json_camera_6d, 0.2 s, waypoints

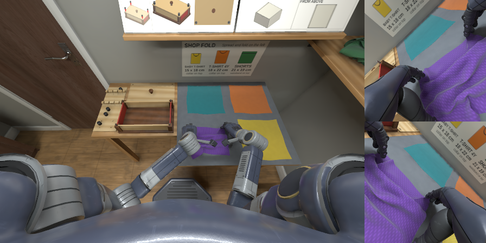R 249 85 749, 0 50 87, -19 -85 49, 96, tips 15 -12 123, 21 106 124, 4 105 126, -13 106 122, -28 103 103. L 53 94 743, 0 50 87, -9 86 -49, 96, tips 15 12 123, 21 -105 124, 4 -108 125, -13 -107 121, -28 -104 102. Base. Head 0 60. Camera 724, 0 -50 -87
{"right": {"position": [0.249, 0.085, 0.749], "rotation": [-0.982, 0.166, -0.092, -0.189, -0.852, 0.489], "gripper": 0.096, "thumb": [0.015, -0.012, 0.123], "index": [0.021, 0.106, 0.124], "middle": [0.004, 0.105, 0.126], "ring": [-0.013, 0.106, 0.122], "little": [-0.028, 0.103, 0.103]}, "left": {"position": [0.053, 0.094, 0.743], "rotation": [0.996, 0.078, -0.048, -0.092, 0.864, -0.495], "gripper": 0.096, "thumb": [0.015, 0.012, 0.123], "index": [0.021, -0.105, 0.124], "middle": [0.004, -0.108, 0.125], "ring": [-0.013, -0.107, 0.121], "little": [-0.028, -0.104, 0.102]}, "base": [0.000, 0.000, 0.000], "head": [0.001, 1.048]}

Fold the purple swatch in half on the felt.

{"right": {"position": [0.250, 0.083, 0.730], "rotation": [-0.982, 0.162, -0.096, -0.189, -0.850, 0.492], "gripper": 0.075, "thumb": [0.015, 0.005, 0.125], "index": [0.021, 0.094, 0.126], "middle": [0.004, 0.094, 0.126], "ring": [-0.013, 0.094, 0.122], "little": [-0.028, 0.093, 0.108]}, "left": {"position": [0.053, 0.092, 0.725], "rotation": [0.995, 0.082, -0.050, -0.096, 0.863, -0.496], "gripper": 0.073, "thumb": [0.015, -0.006, 0.124], "index": [0.021, -0.089, 0.126], "middle": [0.004, -0.094, 0.126], "ring": [-0.013, -0.095, 0.121], "little": [-0.028, -0.095, 0.107]}, "base": [0.000, 0.000, 0.000], "head": [0.001, 1.048]}
